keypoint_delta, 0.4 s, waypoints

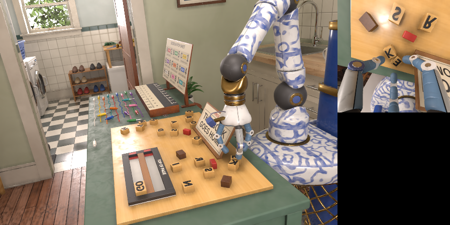R 160 417 736, 0 100 -5, 0 5 100, 46, tips 0 -31 146, 27 16 147, -27 16 146. Base. Camera 480, -4 35 94, 99 11 0

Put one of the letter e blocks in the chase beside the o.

R500506494499500504499499495t500500500i500500499m499500500 B500500500
